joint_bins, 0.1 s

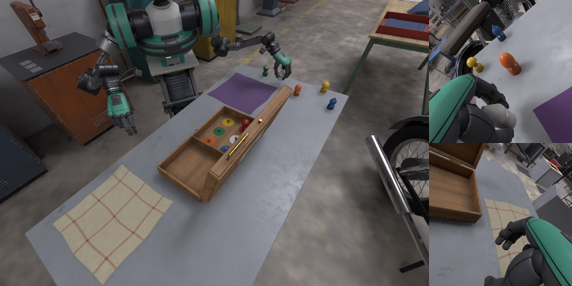R joints 24 47 -9 125 37 -85 31, 503 -265 148, 9 1 -100, 100 0 9, 50, tips 15 14 124, 24 80 125, 6 80 125, -10 40 66, -22 39 60. L joints -24 19 56 124 38 -71 3, 289 570 51, 8 5 -100, -83 -55 -10, 24, tips 15 -24 124, 24 -63 125, 6 -63 125, -10 -40 59, -21 -40 54. Torso joints 242. Base. Camera 1156 -122 681, -63 19 -75, 34 94 -5

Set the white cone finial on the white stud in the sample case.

128 128 128 128 128 128 128 135 128 128 128 128 128 128 128 128 128 128 128 128 128 128 128 128 129 122 138 127 124 131 26 128 127 127 128 128 128 128 128 128 128 128 128 128 128 128 128 128 128 128
